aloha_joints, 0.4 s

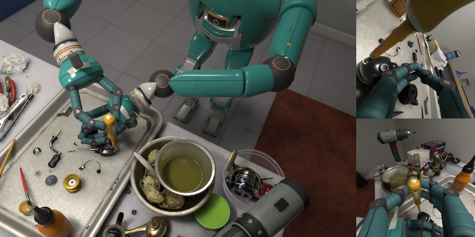R joints 150 45 -139 52 -145 -45 6, 785 -21 899, 39 82 -42, 88 -46 -8, 16, tips 0 -18 145, 12 15 146, -12 16 146. L joints 116 35 -75 70 -155 35 35, 795 -94 782, 81 -46 -35, 1 -60 80, 0, tips 0 7 145, 12 -1 145, -12 -2 146. Torso joints 230. Camera 1026 223 1375, -55 -20 -81, -46 88 9
[2.023, 0.608, -1.317, 1.230, -2.708, 0.607, 0.619, 0.00, 0.000, 0.007, 0.145, 0.012, -0.001, 0.145, -0.012, -0.002, 0.146, 2.616, 0.777, -2.418, 0.910, -2.522, -0.781, 0.104, 0.13, 0.000, -0.018, 0.145, 0.012, 0.015, 0.146, -0.012, 0.016, 0.146, 0.230]

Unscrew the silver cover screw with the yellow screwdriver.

[2.010, 0.601, -1.311, 1.220, -2.729, 0.597, 0.632, 0.00, 0.000, 0.006, 0.144, 0.012, -0.003, 0.145, -0.012, -0.002, 0.146, 2.746, 0.855, -2.395, 1.268, -2.445, -0.276, 0.104, 0.01, 0.000, -0.002, 0.139, 0.012, 0.001, 0.141, -0.012, 0.005, 0.142, 0.230]
